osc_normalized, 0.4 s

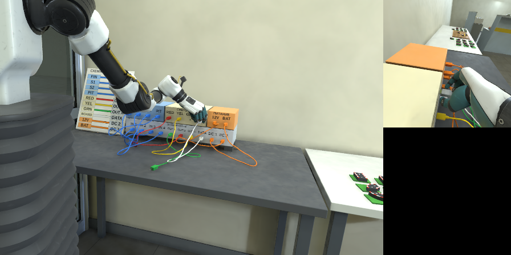R 532 -582 144, 40 -28 -87, -52 -85 4, 13, tips 15 27 125, 15 67 125, 7 43 73, -10 41 65, -22 40 58. Base. Camera -702 -421 395, 97 -10 -23, -9 -99 6

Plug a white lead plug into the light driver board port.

[-0.057, 0.013, -0.015, -0.037, -0.212, 0.266, 0.73, 0.000, 0.000, 0.000, 0.000, 0.000, 0.000, 0.000, 0.000, 0.000, 0.000, -0.006, 0.001, -0.001, 0.001, 0.007, 0.000, 0.000, 0.000]
